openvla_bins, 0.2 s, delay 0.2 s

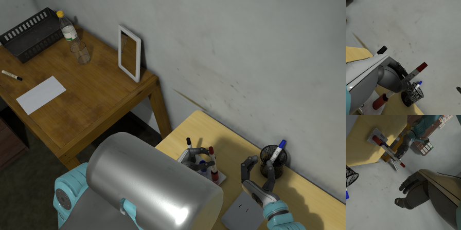R 257 139 960, 34 -77 53, -92 -18 34, 24, tips 15 27 125, 21 66 125, 4 66 125. L 128 149 1114, 98 -3 -20, -10 79 -60, 11, tips 15 -34 124, 21 -59 125, 4 -60 125. Base. Camera 1836, -16 -61 -78

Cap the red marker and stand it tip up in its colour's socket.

128 128 128 128 128 128 64 128 128 128 128 128 128 128 128 128 129 131 131 129 127 129 0 128 128 128 128 128 128 128 128 128 128 128 128
